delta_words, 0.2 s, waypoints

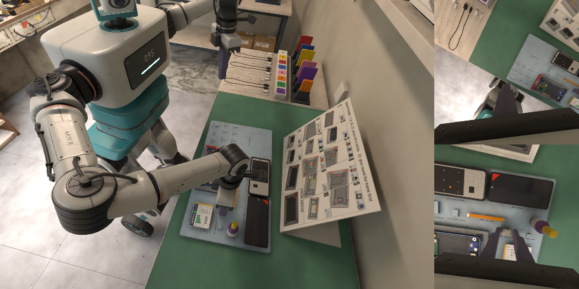R 65 675 303, 0 100 -1, -18 0 -98, 34. L 49 463 732, 0 100 0, 43 0 -90, 0. Base. Camera 1505, 5 77 64, 100 -6 0

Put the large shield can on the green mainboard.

R down 2 tipaway 0 L right 0 open 1 B500500500
